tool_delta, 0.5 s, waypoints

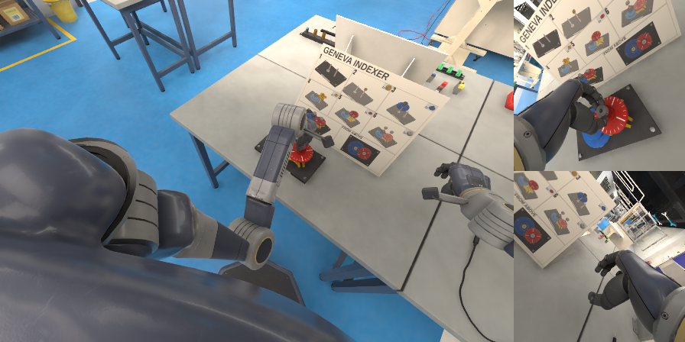R 517 525 260, 23 94 27, 39 -34 86, 43, tips 15 18 124, 24 76 125, 6 76 125, -10 40 66, -22 39 60. L 155 566 432, 0 100 0, -60 0 -80, 20, tips 15 -29 124, 23 -65 125, 6 -64 125, -10 -42 57, -22 -41 52. Camera 661, 0 87 50, 100 0 0

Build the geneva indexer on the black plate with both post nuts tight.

R500500500500500500499t500501500i500499500m500500500r500500500l500500500 L501500500500500619485t499486496i499507499m500507498r500499499l500500500
